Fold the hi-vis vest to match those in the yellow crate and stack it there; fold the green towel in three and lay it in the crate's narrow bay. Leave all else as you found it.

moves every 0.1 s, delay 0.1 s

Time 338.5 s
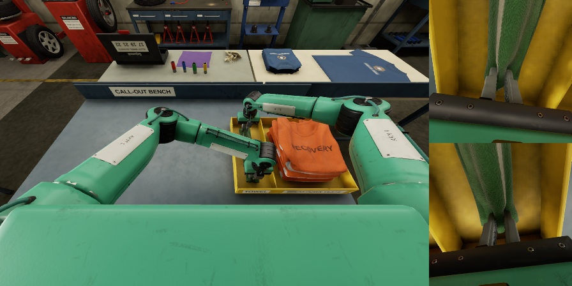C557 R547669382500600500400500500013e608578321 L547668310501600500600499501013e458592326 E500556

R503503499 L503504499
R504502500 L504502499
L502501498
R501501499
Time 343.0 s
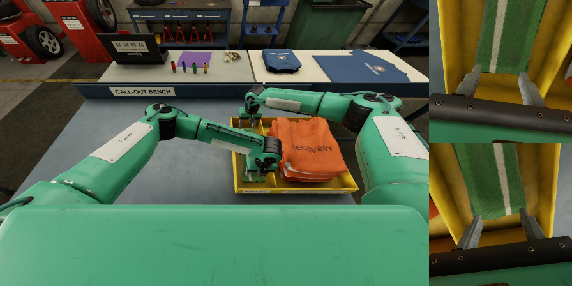C557 R548659382500600500400500499062e611574321 L548659310500600500600500501062e459588327 E500556

R499488499 L499488499e500491503
R499493499 L499494499
hold
hold
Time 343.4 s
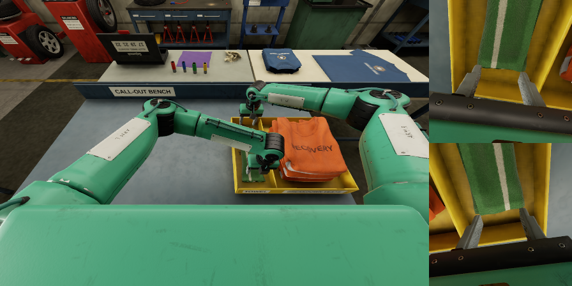C557 R548655382500600500400500499062e612571321 L548654310500600500600500501062e459585328 E500556

hold
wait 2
R498499498 L498499499
hold
R498499499 L498499499
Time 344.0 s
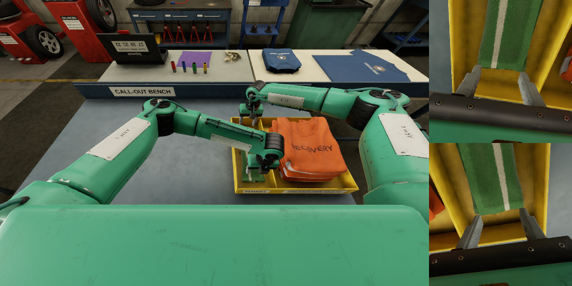C557 R548655382500600500400500499062e612571321 L548654310500600500600500501062e458585328 E500556

hold
hold
hold
R499498497501500500460 L498491498
R500497496 L496482498
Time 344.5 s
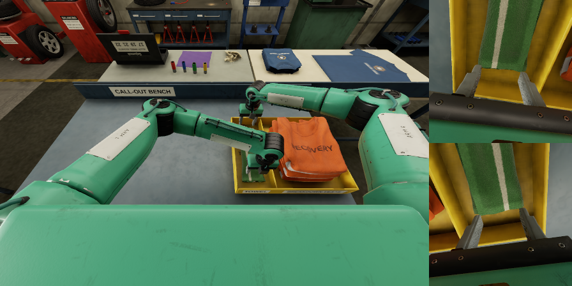C557 R548655382500600500400500499059e612571321 L548654310500600500600500501062e458585328 E500556

R500496494500501499500 L492474497
R500496492 L487469497499501500500
R499498490 L482468497499502500500
R500499488 L476472497500503500540e478483507
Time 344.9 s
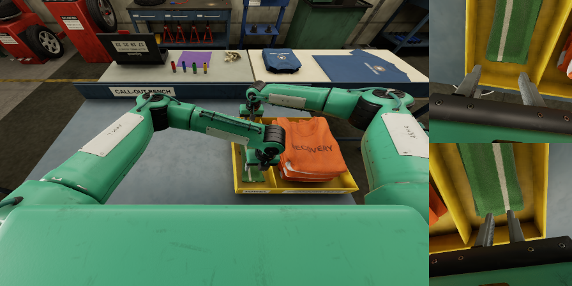C557 R548654380501600501400501500022e613571320 L544643310500600500600500500062e455580330 E500556

R500499486 L468475497500504500540e470482507
R501498485 L462477497500504500540
R500499483 L456479497500505500527
R499499482 L453482497500505500500
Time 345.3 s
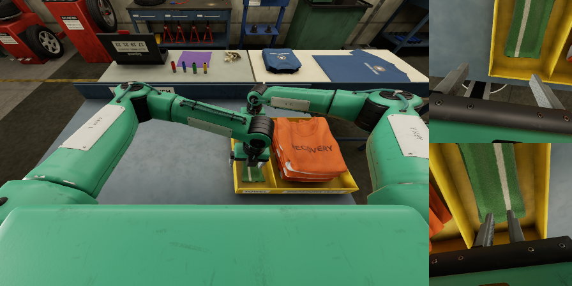C557 R548654374501600501400501500022e616570318 L530633309501600500600499494110e443573333 E500556

R500499482 L452485498499504501500
R500499482 L452486497499504501500
R500499483 L454488497500505500500
R500499483 L455489497500505500500
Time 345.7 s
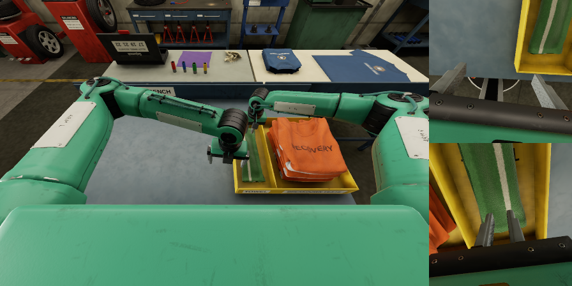C557 R549654367500600501400500500022e620570316 L511626308501600500599499487110e424570332 E500556

R500500483 L456491497500505501500e456490489
R500501483 L456491497500505501500e456490486
R501502484 L456491498500504500500e452489483
R501502483e506500496 L456492498499504500500
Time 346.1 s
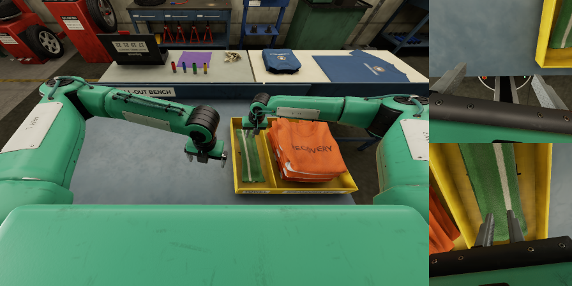C557 R549655360500600501400500500022e623570314 L492623307501600500598499480110e404566328 E500556

R500502483 L455493498499505501500
R500501484 L455492497500505501500
R500504483 L455494497500505500500
R501504483 L455495498500505500500
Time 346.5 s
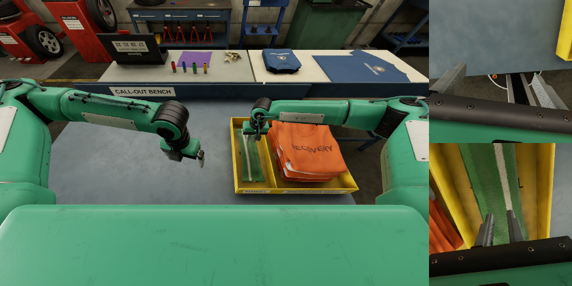C557 R550656354500600501400500500022e626570312 L474620306501600500596499473110e384562318 E500556

R500504485 L458497498500504500500
R500503487 L462498497500503501500
R500502489 L471498498500503501500
R501502491 L479499498
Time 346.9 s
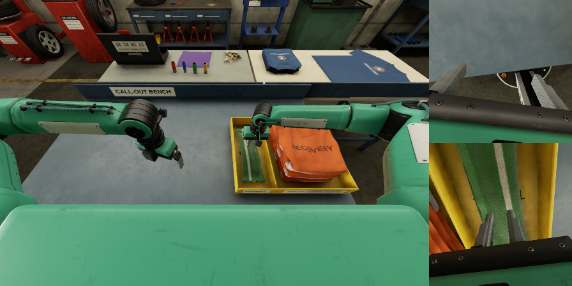C557 R550658348501600501400501500022e628571310 L457619306501600500595499467110e366561302 E500556

L490499499500501500500
hold
hold
L500500499
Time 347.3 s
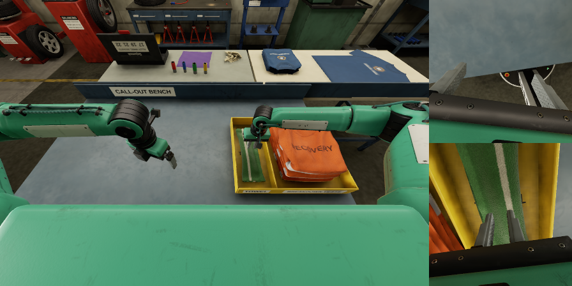C557 R550658347500600501400500500022e629572309 L453619306501600500594499466110e361560296 E500556

hold
hold
hold
R501499499 L501499499
hold
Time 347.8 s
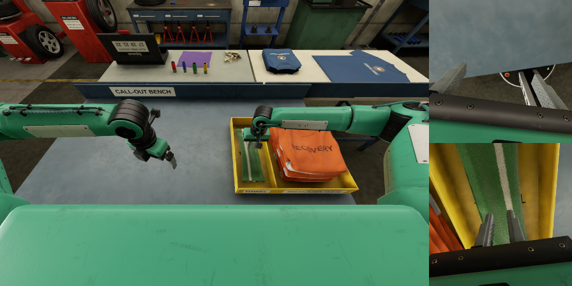C557 R550658347500600500400500500022e629572309 L453619306501600500594499466110e361560296 E500556

hold
hold
R500501499
R500503499
R500505499
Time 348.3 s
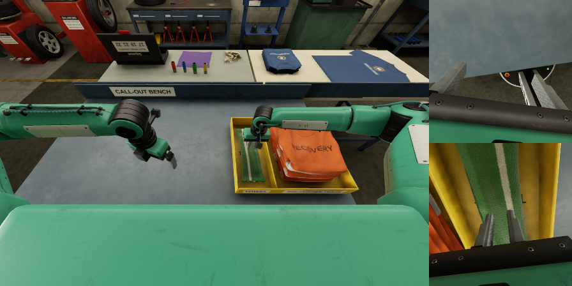C557 R550658347500600500400500500022e629572309 L453619306501600500594499466110e361560296 E500556

R501507499
R501508499500499500500
R500509500500499501504
R500509500
